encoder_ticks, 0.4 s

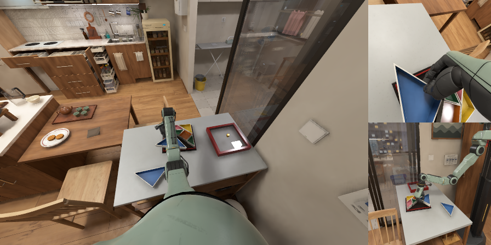R joints -22 35 73 7 -94 -27, 645 257 85, -23 -28 -93, 60 71 -36, 0, tips 19 45 148, 30 63 149, 8 63 149, -13 52 67. Torso joints 717. Base. Camera 109 16 848, 68 14 -72, 20 -98 0
1802,2448,2884,2129,973,1745,0,19,45,148,30,63,149,8,63,149,-13,52,67,717,0,0,2048

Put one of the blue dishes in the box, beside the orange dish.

1846,2460,2853,2170,963,1580,0,22,65,139,28,52,145,7,55,144,-13,52,67,717,0,0,2048
